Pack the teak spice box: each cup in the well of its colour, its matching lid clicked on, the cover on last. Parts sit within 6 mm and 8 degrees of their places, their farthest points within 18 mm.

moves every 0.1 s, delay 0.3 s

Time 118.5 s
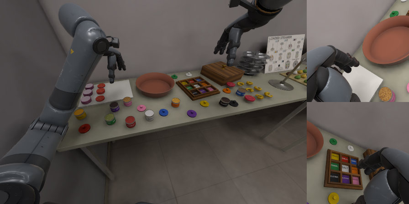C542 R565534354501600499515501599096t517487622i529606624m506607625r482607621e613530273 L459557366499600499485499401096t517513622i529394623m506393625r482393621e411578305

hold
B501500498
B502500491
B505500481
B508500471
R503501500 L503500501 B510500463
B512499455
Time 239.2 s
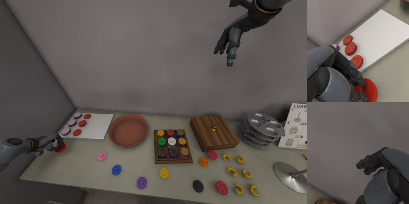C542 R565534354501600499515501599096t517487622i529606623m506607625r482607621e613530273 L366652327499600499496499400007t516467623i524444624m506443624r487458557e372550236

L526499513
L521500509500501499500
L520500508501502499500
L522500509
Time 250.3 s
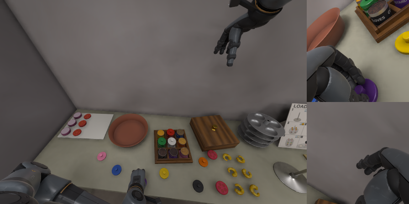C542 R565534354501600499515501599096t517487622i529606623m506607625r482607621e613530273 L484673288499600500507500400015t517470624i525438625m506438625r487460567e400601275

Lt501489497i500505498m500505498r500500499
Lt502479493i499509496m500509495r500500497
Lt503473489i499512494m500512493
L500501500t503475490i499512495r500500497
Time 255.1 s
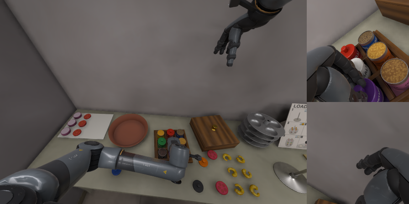C542 R565534354501600499515501599096t517487622i529606623m506607625r482607621e613530273 L530660324499600499498499400007t517466623i524443624m506443624r487458556e439605295

L501502500t500501499i500498500m500498500
Lt500501499i500498500m500498500
L500499500t500502500i500497500m500498500
L500498500t500506500i501491500m500491500r500501503
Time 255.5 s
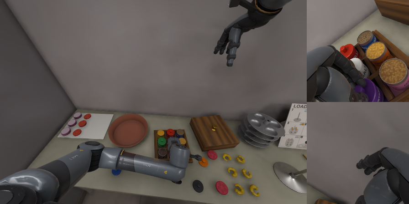C542 R565534354501600499515501599096t517487622i529606623m506607625r482607621e613530273 L530661324500600499498499400010t516468624i524442624m506441624r487458556e440605295

L500497500t500507501i501488500m500489500r500501505
Lt500505500i501492500m500492500r500500506
Li500497500m500498500r500501506
Lr500501505
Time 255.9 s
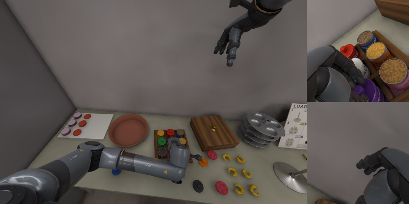C542 R565534354501600499515501599096t517487622i529606623m506607625r482607621e613530273 L530660324500600499498499400020t516472623i525436624m506435624r487459558e440605295

hold
Lr500500502
L500496500e500497504
L500488500
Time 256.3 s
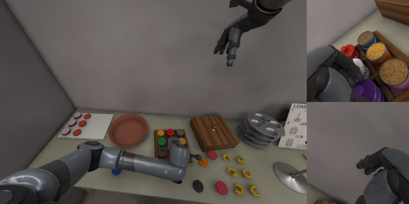C542 R565534354501600499515501599096t517487622i529606623m506607625r482607621e613530273 L530660324499600499498499400028t516475623i526431624m506431624r487460565e440605295

L502482500500501500500
L508483499500504500500
L516489496500509500500
L524494494500514500500
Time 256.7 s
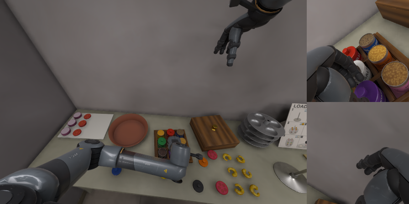C542 R565534354501600499515501599096t517487622i529606623m506607625r482607621e613530273 L530657324500600499498499400028t516475623i526431624m506431624r487460566e439604296

L529497493500517500500e515492509
L532498493500518500500e517490509
L533499492500519500500e518491507
L533500492500519500500e518492506
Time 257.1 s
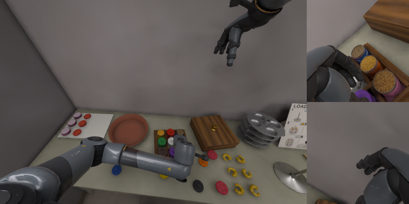C542 R565534354501600499515501599096t517487622i529606623m506607625r482607621e613530273 L539652322500600499482499402028t516475623i526431624m506431624r487460566e443602299

L533501492500519499500e519493506
L533503492500519499500e519493504
L533505492500519500500e520493503
L532508493500518500500e521493501
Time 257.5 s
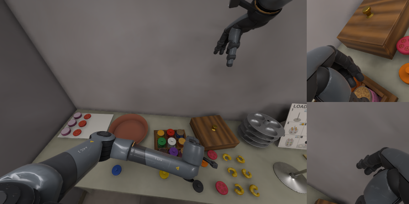C542 R565534354501600499515501599096t517487622i529606623m506607625r482607621e613530273 L553652319499600499456499410028t516475623i526431624m506431624r487460566e451598302

L529512494500516499500e520495499
L526518494500514499500
L521523495500512499500
L512523497500508499500
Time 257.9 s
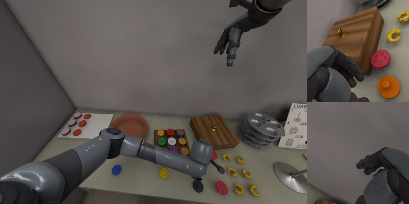C542 R565534354501600499515501599096t517487622i529606623m506607625r482607621e613530273 L567655316499600500433499426028t516475623i526431624m506431624r487460566e460595303

L505519499
L501510500
hold
L499500500500500500500
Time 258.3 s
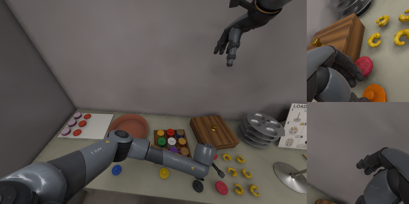C542 R565534354501600499515501599096t517487622i529606623m506607625r482607621e613530273 L574665315499600500422499437028t516475623i526431624m506431624r487460566e467595301

hold
hold
L499507500t501497500i500503500m500503500
L499513500t501496500i500501500m500502500
L500515500t500499500
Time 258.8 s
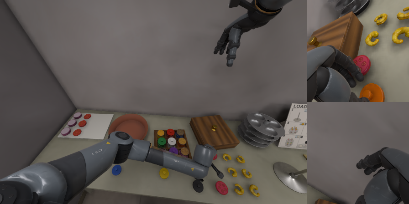C542 R565534354501600499515501599096t517487622i529606623m506607625r482607621e613530273 L575666314499600500422499437028t516475623i526431624m506431624r487460566e468596300

L500513500t500497500i500504500m500505500
L500509499
L500504499m500505500
L500502500t500497500i500504500m500505500
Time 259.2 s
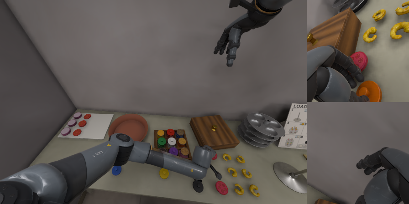C542 R565534354501600499515501599096t517487622i529606623m506607625r482607621e613530273 L575670315499600500422499437024t517473623i525432624m506433624r487460566e469597298

Li500504500m500505500
Lt500497500i500504500m500505500
L500501500t500500501i500504500m500505500
Lt500502500i500504500m500500499
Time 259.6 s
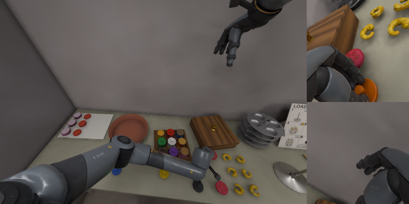C542 R565534354501600499515501599096t517487622i529606623m506607625r482607621e613530273 L575673314499600500422499437016t517470623i525437624m506439625r487460566e469598297

Li500505500
Lt500495499i500501500m500503499
Lt501483496i500505498m500508498r500500498
Lt503474491i499508496m500512495r500500497
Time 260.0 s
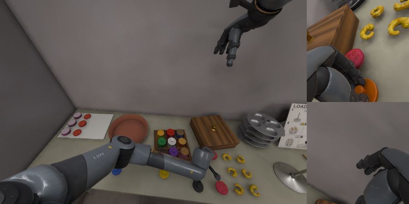C542 R565534354501600499515501599096t517487622i529606623m506607625r482607621e613530273 L575673314499600500422499437012t517470624i525441625m506443625r487460566e469598297

Lt503474490i499511495m500513494
Li499512495m500514493r500500497
Lr500500497
L499498500
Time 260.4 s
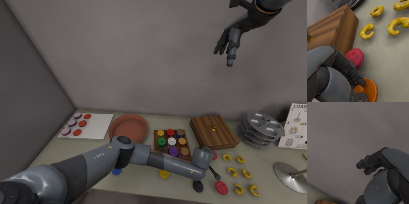C542 R565534354501600499515501599096t517487622i529606623m506607625r482607621e613530273 L575673314499600500422499437008t517467623i524442624m506443625r487460565e469598297

L499490501r500500497e497495507
L499479503e495491511
L495470506e490488514
L489465511r500499498e484486517
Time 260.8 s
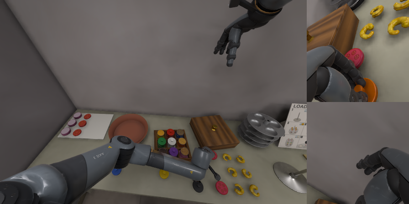C542 R565534354501600499515501599096t517487622i529606623m506607625r482607621e613530273 L574673314499600500422499437007t517466623i524443624m506444625r487460561e469598297

L481467518
L474473525
L466481531m500514493r500499499
L462488535
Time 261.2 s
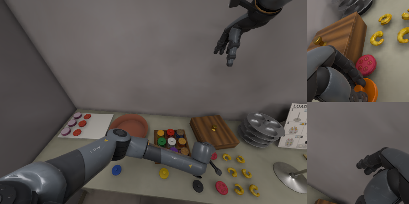C542 R565534354500600499515501599096t517487622i529606623m506607625r482607621e613530273 L572662317499600500422499437007t517466623i524443624m506444625r487459559e464594303

L462494536e466487510
L465499533e470487508
L473504525e479493504
L483508515500499500500e487498500
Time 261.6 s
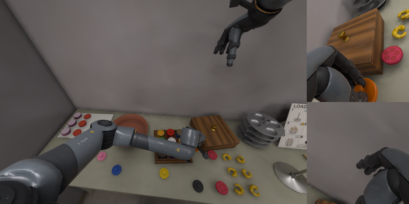C542 R565534354500600499515501599096t517487622i529606623m506607625r482607621e613530272 L559653330500600500422500437007t517466623i524443624m506444624r487458557e450589309

L492506507e495500499
hold
L500500500
hold
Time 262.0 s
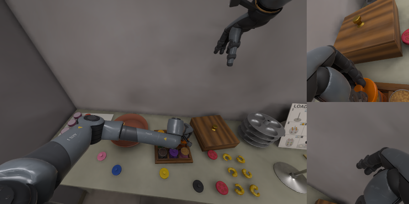C542 R565534354501600499515501599096t517487622i529606623m506607625r482607621e613530272 L547654341500600500423500437007t517466623i524443624m506444624r487458557e441585311

L500501500
L500507500
L501513500
L501514500
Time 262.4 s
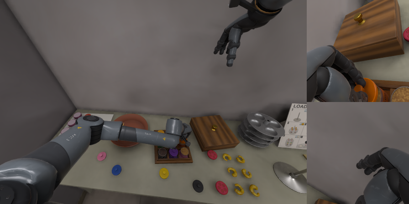C542 R565534354501600499515501599096t517487622i529606623m506607625r482607621e613530273 L546654342500600500423500436007t517466623i524443624m506444624r487458557e440585311

L500512499
L499513499
L500515500
L499518500
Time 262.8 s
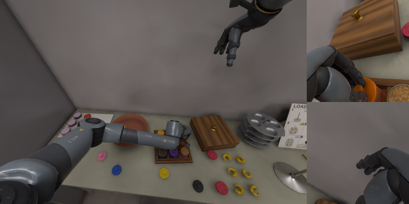C542 R565534354501600499515501599096t517487622i529606623m506607625r482607621e613530273 L546659342499600500423499436007t517466623i524443624m506444624r487458557e442587310

L499520500
L499513500
L498504500
L499499500
